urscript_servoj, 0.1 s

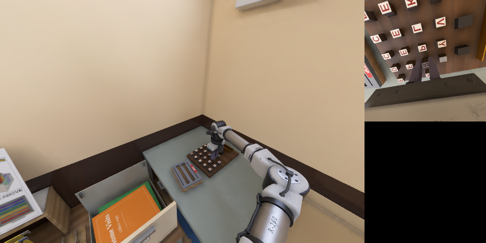R joints 33 91 -93 74 -89 87 -17, 855 41 846, 0 0 -100, 85 -53 0, 17. Torso joints 606. Base. Camera 255 32 1423, 82 30 -49, 35 -94 0
servoj([0.5810, 1.5808, -1.6283, 1.2981, -1.5496, 1.5178, -0.2947])
rq_move(216)
set_torso([0.606])
set_base([0.000, 0.000, 0.0000])

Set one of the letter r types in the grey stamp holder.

servoj([0.5932, 1.6083, -1.5949, 1.3323, -1.5327, 1.5559, -0.2684])
rq_move(255)
set_torso([0.608])
set_base([0.000, 0.000, 0.0002])
